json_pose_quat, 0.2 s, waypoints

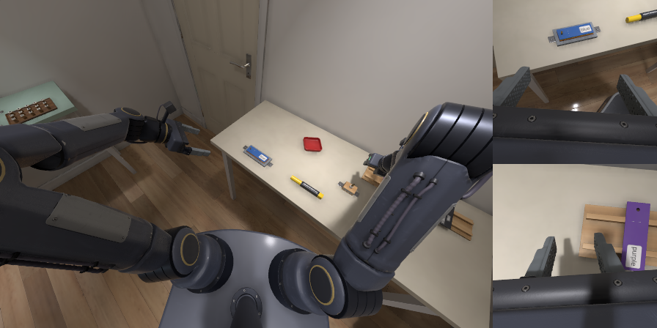R 515 -474 91, 53 -21 -82, -37 -93 0, 47. L 420 236 233, 43 -61 -67, -81 -58 1, 110. Base. Camera 43 11 683, 56 8 -83, 15 -99 0
{"right": {"position": [0.515, -0.474, 0.091], "rotation": [0.056, 0.937, -0.181, 0.295], "gripper": 0.047}, "left": {"position": [0.420, 0.236, 0.233], "rotation": [0.190, 0.814, -0.415, 0.359], "gripper": 0.110}, "base": [0.000, 0.000, 0.000]}

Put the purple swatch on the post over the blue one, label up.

{"right": {"position": [0.508, -0.537, 0.085], "rotation": [0.077, 0.921, -0.249, 0.290]}, "left": {"rotation": [0.190, 0.814, -0.415, 0.360]}, "base": [0.000, 0.000, 0.001]}
